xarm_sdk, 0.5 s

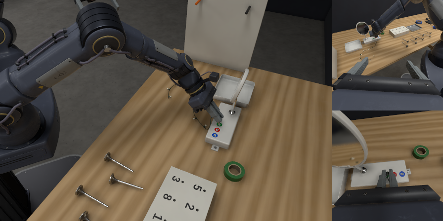R 677 -346 71, 44 -54 -72, -77 -64 0, 8. L 427 108 309, 17 -84 -52, -99 -16 -6, 110. Camera 238 -822 685, 32 65 -69, 90 -43 2
right.set_servo_cartesian([677.4, -346.3, 71.2, -179.9, -44.1, -50.5])
right.set_gripper_position(60)
left.set_servo_cartesian([426.7, 108.0, 309.4, -173.1, -58.2, -86.9])
left.set_gripper_position(850)

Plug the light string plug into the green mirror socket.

right.set_servo_cartesian([685.7, -344.9, 67.7, -179.8, -43.6, -50.5])
right.set_gripper_position(0)
left.set_servo_cartesian([426.9, 107.9, 309.3, -173.0, -58.2, -87.0])
